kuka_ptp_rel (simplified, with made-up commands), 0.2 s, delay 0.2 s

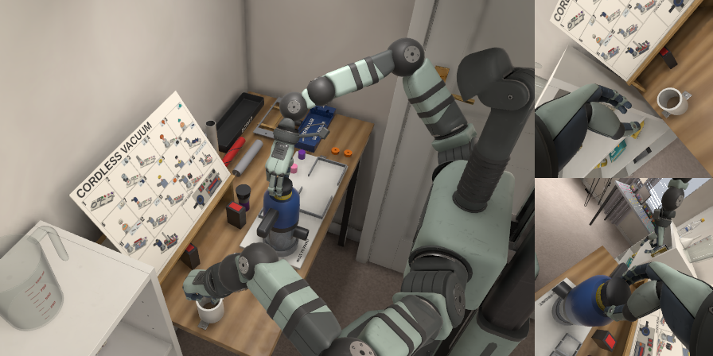R joints 139 18 49 92 12 -46 -73, 474 10 254, 0 -1 -100, 1 100 -1, 46, tips 12 9 104, 19 67 105, 5 68 105, -8 34 52. L joints 147 61 44 108 60 -1 -47, 512 340 201, -1 -1 -100, -100 0 1, 26, tips 13 -20 105, 20 -58 106, 6 -58 105, -9 -34 55. Torso joints 613. Base. Camera 174 751 1092, 29 -64 -71, -91 -41 0

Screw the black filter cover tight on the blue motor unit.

R: PTP_REL {A1 3.04, A2 -1.51, A3 1.24, A4 4.58, A5 6.25, A6 9.49, A7 15.18}
R: GRIP(30.7)
R: SET_ring({ring_x 0.0, ring_y 0.0, ring_z -1.0})
L: PTP_REL {A1 -0.05, A2 -0.03, A3 -0.01, A4 -0.07, A5 -0.04, A6 -0.02, A7 -0.03}
L: GRIP(25.8)
